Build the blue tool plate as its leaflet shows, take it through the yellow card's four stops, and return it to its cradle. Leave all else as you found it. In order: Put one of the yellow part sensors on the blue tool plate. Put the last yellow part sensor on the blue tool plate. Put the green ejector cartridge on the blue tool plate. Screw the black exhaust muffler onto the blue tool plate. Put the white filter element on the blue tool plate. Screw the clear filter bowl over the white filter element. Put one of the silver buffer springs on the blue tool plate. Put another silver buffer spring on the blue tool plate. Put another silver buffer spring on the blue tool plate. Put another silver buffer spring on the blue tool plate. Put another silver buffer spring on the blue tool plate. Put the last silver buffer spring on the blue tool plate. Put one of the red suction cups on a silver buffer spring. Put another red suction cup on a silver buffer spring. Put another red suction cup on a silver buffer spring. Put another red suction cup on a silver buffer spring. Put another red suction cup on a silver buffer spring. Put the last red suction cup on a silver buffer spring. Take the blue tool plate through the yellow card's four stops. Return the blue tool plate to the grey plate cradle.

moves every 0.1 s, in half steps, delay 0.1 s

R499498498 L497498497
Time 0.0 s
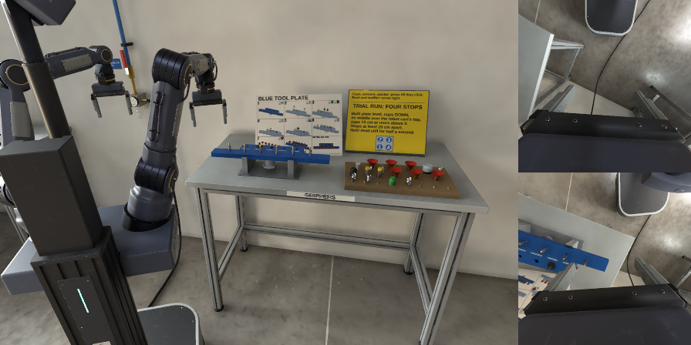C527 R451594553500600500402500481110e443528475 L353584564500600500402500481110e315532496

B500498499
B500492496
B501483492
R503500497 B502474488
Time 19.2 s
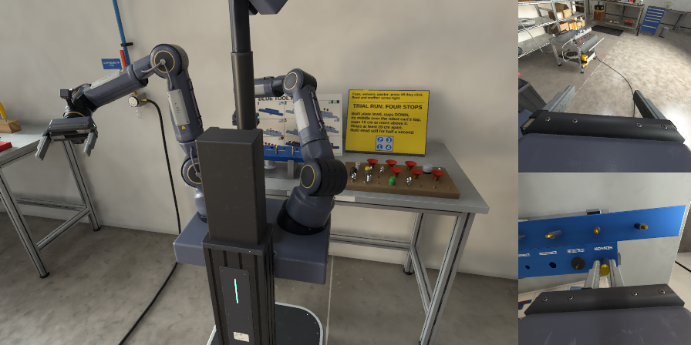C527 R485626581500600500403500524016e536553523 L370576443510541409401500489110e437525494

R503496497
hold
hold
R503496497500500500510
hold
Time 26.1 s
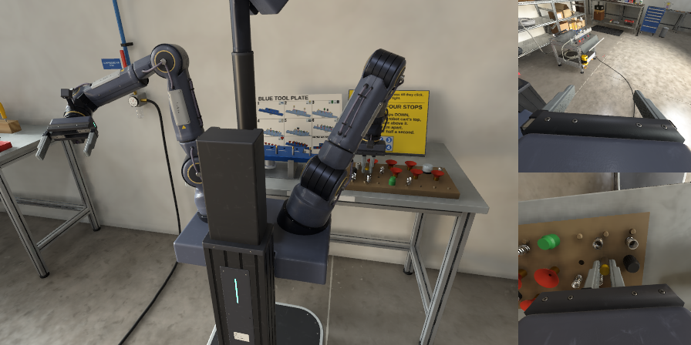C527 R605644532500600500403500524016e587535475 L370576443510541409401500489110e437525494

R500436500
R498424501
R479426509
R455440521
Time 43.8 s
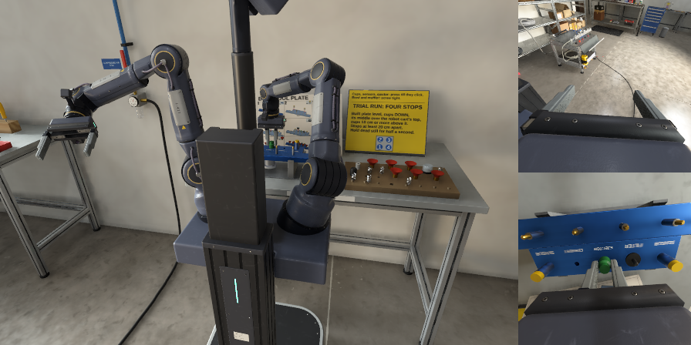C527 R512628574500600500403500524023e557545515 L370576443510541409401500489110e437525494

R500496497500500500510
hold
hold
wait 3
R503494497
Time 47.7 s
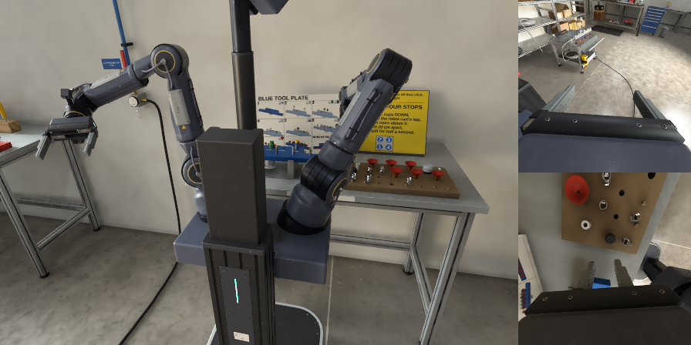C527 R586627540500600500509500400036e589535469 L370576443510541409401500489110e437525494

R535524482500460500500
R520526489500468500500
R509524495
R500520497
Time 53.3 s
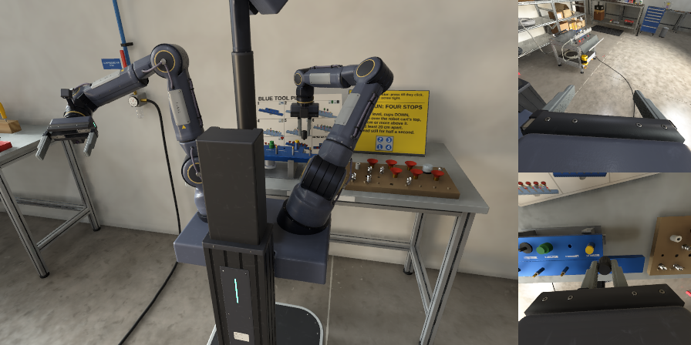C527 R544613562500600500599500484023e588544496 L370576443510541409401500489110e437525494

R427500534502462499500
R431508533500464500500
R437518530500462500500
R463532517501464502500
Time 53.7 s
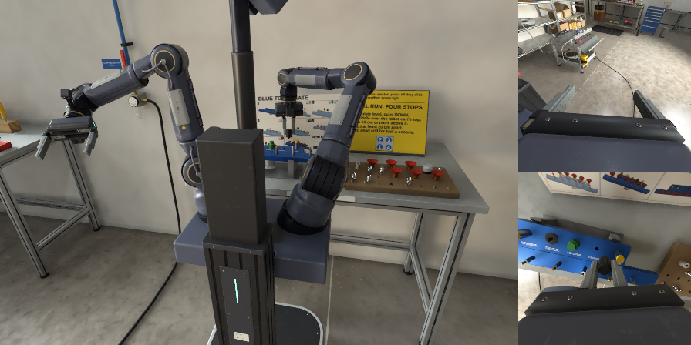C527 R529614569500600499599500511023e581549509 L370576443510541409401500489110e437525494

R485540504501466502500
R502536499501478502500
R503528497
R502516499
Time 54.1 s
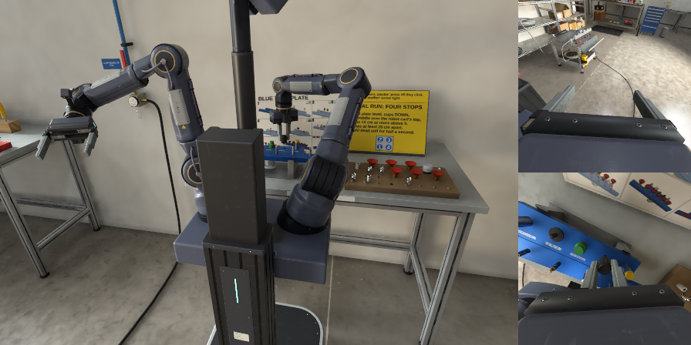C527 R525621571500600500595500531023e580553515 L370576443510541409401500489110e437525494

R500508497
hold
hold
hold
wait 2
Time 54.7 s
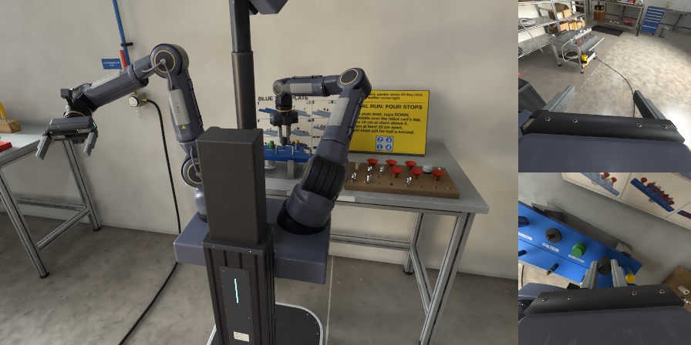C527 R526623571500600500595500531023e580554516 L370576443510541409401500489110e437525494

R502498496
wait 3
R500502497500488500500
R500504497500478500500e506512508
R503506497500472500500
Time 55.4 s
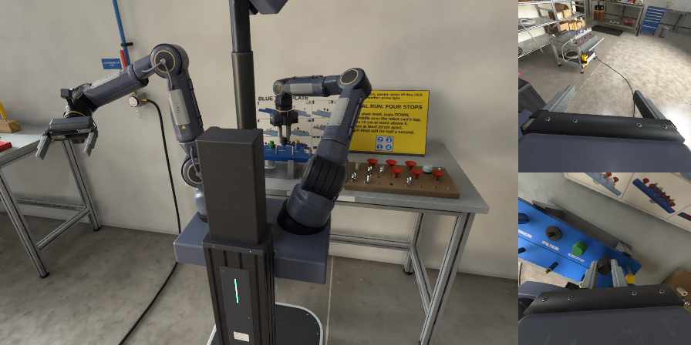C527 R525623571500600500593500536023e580554516 L370576443510541409401500489110e437525494

R503508497500472500500
R500510497502472499500
R499510498500474500500
R500510497500484500500
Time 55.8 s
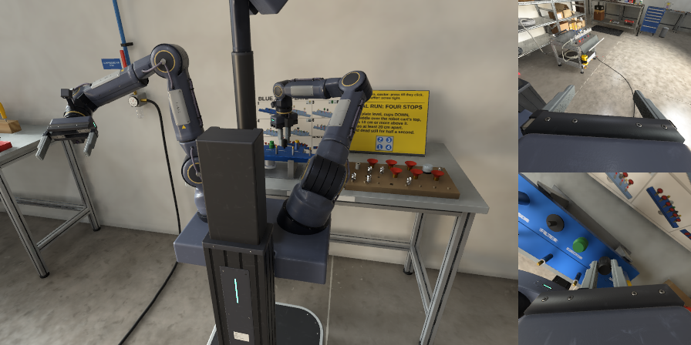C527 R526625571500600500585500553023e582556517 L370576443510541409401500489110e437525494

R503508497500502500500
R500504497500546500500
R500502497500588500500
R500502497502610499500
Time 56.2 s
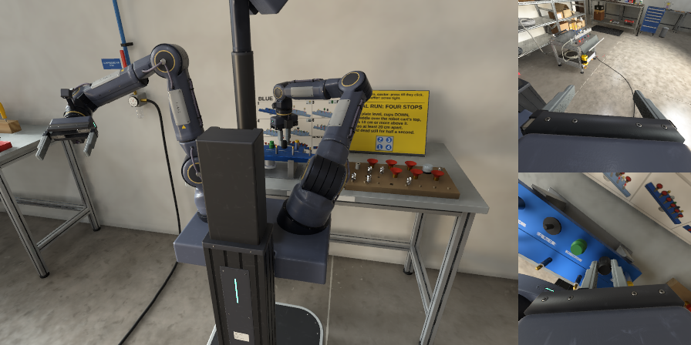C527 R526627571500600500592500539023e582557517 L370576443510541409401500489110e437525494

R500502497500616500500
R500502497500616500500
R500502497500614500500e482482491
R500502497500616500500
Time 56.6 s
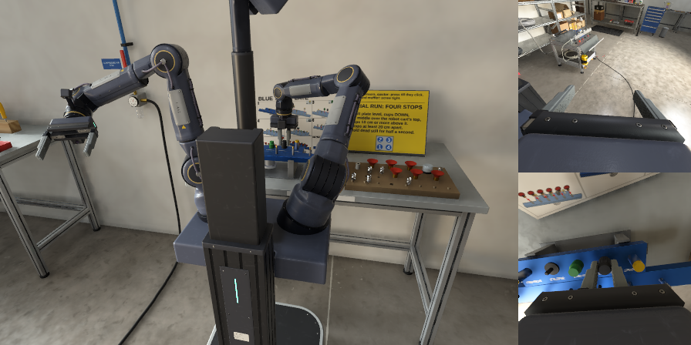C527 R526627571500600500591500459023e578551514 L370576443510541409401500489110e437525494

R500500497500614500500
R500500497500616500500
R500500497500616500500
R500500497500616500500
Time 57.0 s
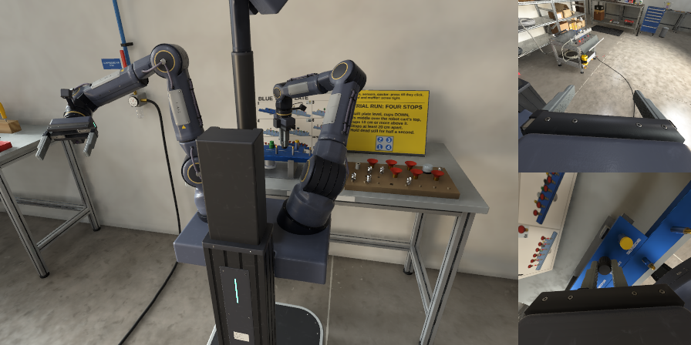C527 R526627571500600500533500406023e574547512 L370576443510541409401500489110e437525494

R500500497500616500500
R500500497500616500500
R500500497500614500500
R500500497500614500500
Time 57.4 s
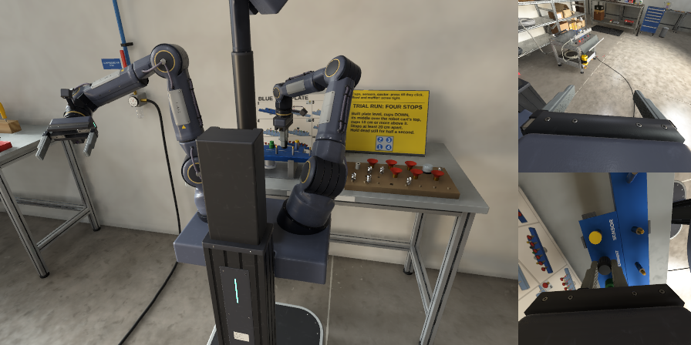C527 R526627571500600500453500412023e568543510 L370576443510541409401500489110e437525494

R500500497500616500500
R500500497500616500500e481492492
R500500497500614500500
R500500497500612500500
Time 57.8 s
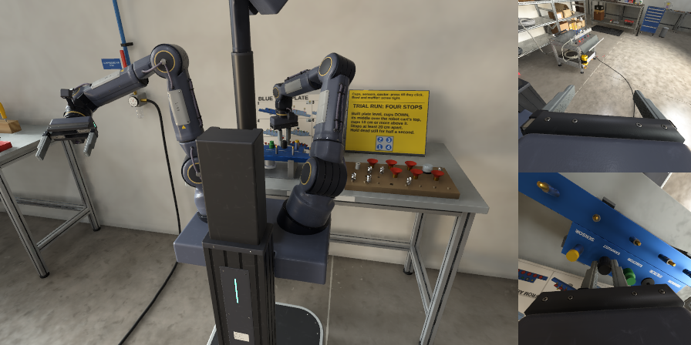C527 R526627571500600500403500475023e563540508 L370576443510541409401500489110e437525494

R500500497500614500500
R500500497500616500500
R500500497501616502500
R500500497501612502500
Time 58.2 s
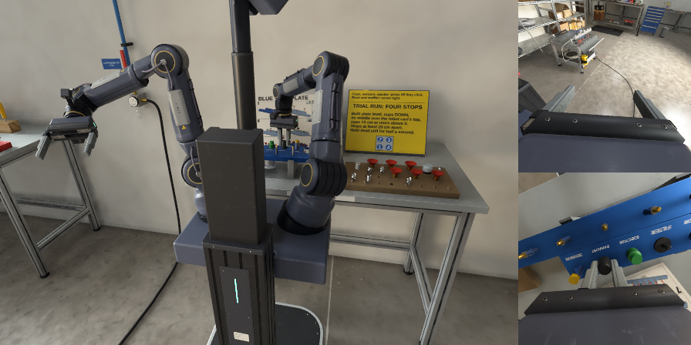C527 R526627571500600500416500554023e558538506 L370576443510541409401500489110e437525494

R500500497500616500500
R500500497500614500500
R500500497500616500500
R500500497500614500500
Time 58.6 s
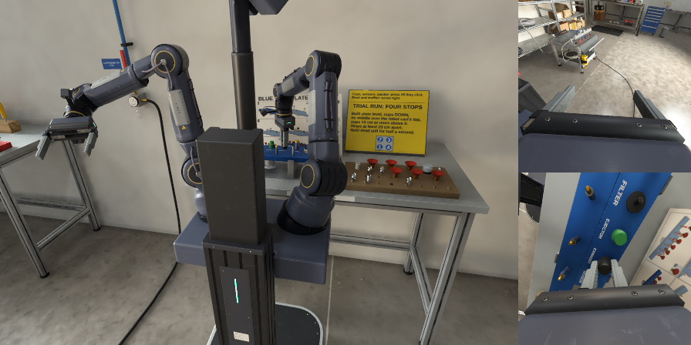C527 R526627571500600500482500598023e552536504 L370576443510541409401500489110e437525494

R500500497500614500500
R500500497500614500500
R500500497502616499500
R500500497502614499500
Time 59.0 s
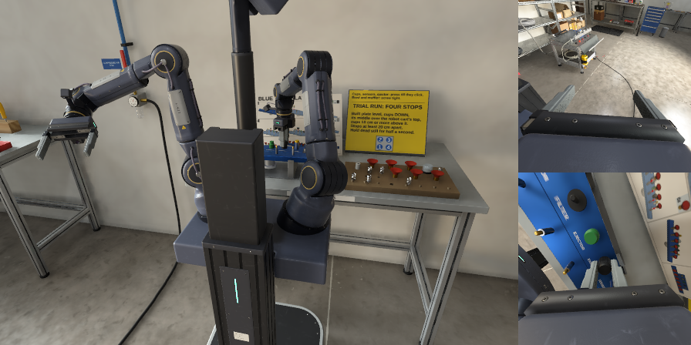C527 R526627571500600500560500580023e545535502 L370576443510541409401500489110e437525494

R500500497500606500500e448500490
R500500497500568500500
hold
R502500499500504500500
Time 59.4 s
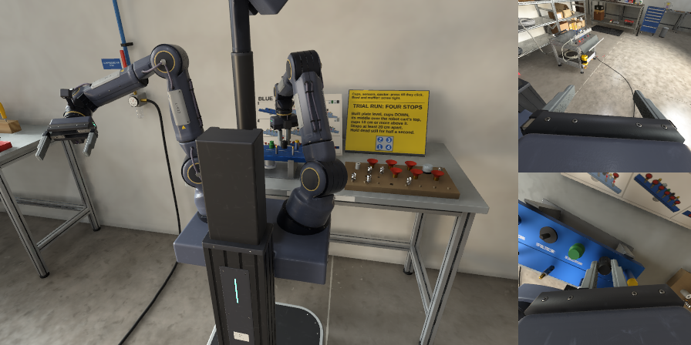C527 R526627571500600500595500531023e536535500 L370576443510541409401500489110e437525494

hold
R500500497500500500512
hold
hold
hold
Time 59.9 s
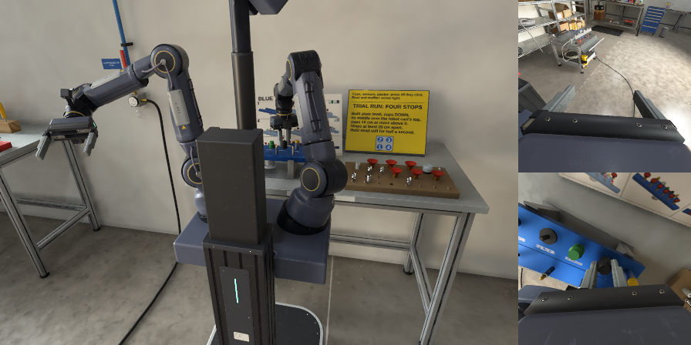C527 R525627571500600500595500530032e536535500 L370576443510541409401500489110e437525494

R503498497500496500500e493500498
R503496497500484500500e487500497
R502496499502466499500
R502498499500434500500e508498501
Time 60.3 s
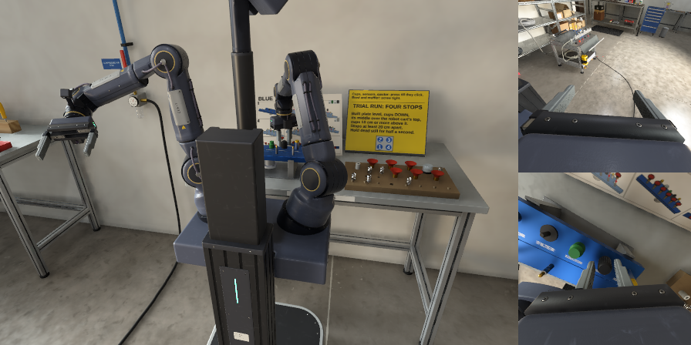C527 R526627571500600500593500538035e535535500 L370576443510541409401500489110e437525494

R503500497500406500500
R502498499500390500500
R502498499500388500500
R503498497500388500500
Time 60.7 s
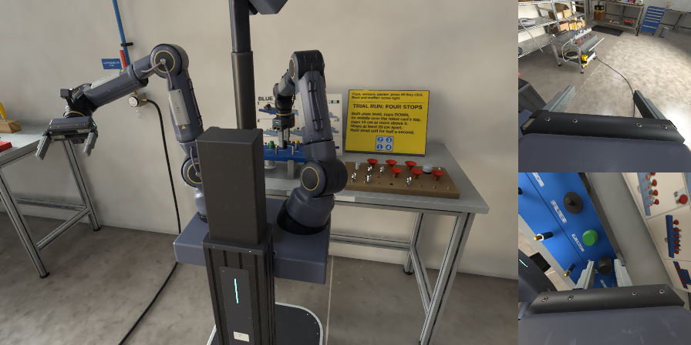C527 R525627571501600500549500587035e539535501 L370576443510541409401500489110e437525494

R503500497500388500500
R502498499500388500500
R500498497498388501500
R500498497498388501500
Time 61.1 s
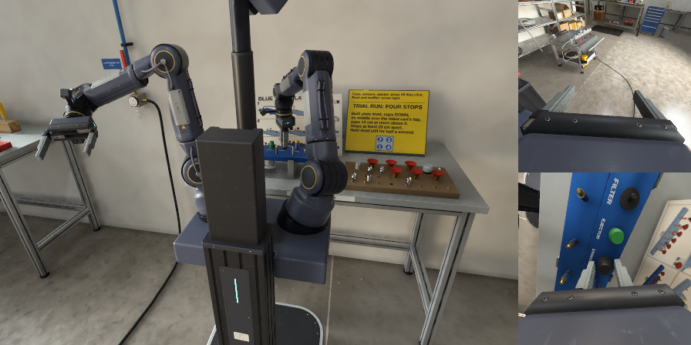C527 R526627571501600500472500596035e546535502 L370576443510541409401500489110e437525494

R502500499500386500500
R502500499500388500500
R502498496500388500500
R502498496498388501500
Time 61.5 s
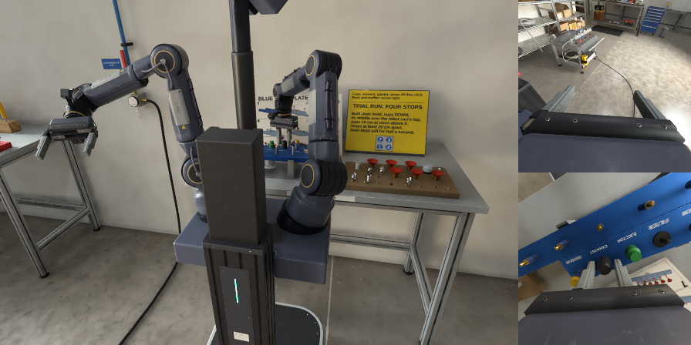C527 R526627571501600500411500545035e552536504 L370576443510541409401500489110e437525494

R500498497498388501500
R502500499500390500500
R502500499500390500500
R500498497500388500500
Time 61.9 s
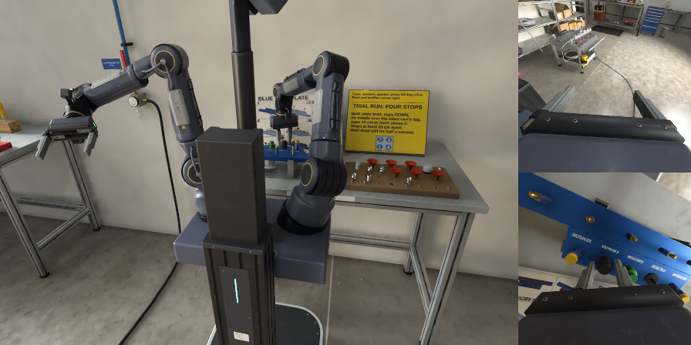C527 R526627571500600500405500468035e558538506 L370576443510541409401500489110e437525494

R500498497500386500500
R500498497500388500500
R502500499500388500500
R502500499500388500500
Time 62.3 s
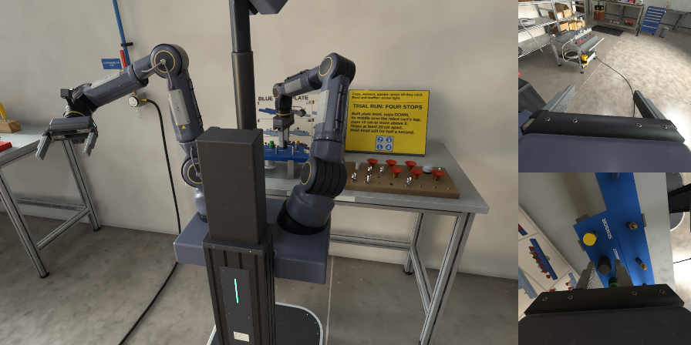C527 R525627571500600500459500409035e563540508 L370576443510541409401500489110e437525494

R502500496500390500500
R502500496500388500500
R502498499500390500500
R502498499500390500500
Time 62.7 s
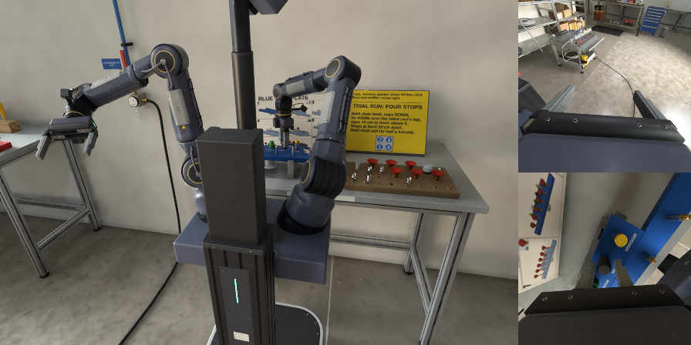C527 R526627571501600500537500407035e568543510 L370576443510541409401500489110e437525494

R500498497500388500500
R500500497498388501500
R500500497498388501500
R502498499501388502500e530528514
